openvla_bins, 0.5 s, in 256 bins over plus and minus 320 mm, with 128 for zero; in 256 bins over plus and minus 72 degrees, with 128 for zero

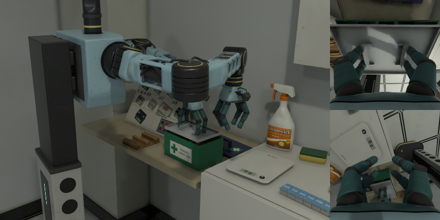R 219 45 1220, 0 95 30, -93 11 -36, 29, tips 19 -23 131, 19 23 131, -19 23 131, -19 -23 131. L 112 70 1511, 0 95 31, 64 24 -73, 86, tips 18 50 131, 19 -52 131, -19 -52 132, -19 51 132. Base. Camera 669, 0 -95 -31

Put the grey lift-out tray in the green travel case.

128 128 128 128 128 128 67 128 128 128 128 128 128 128 128 128 128 128 128 129 132 129 127 128 128 162 128 128 128 128 128 128 128 128 128 128 128 128 128 128 128
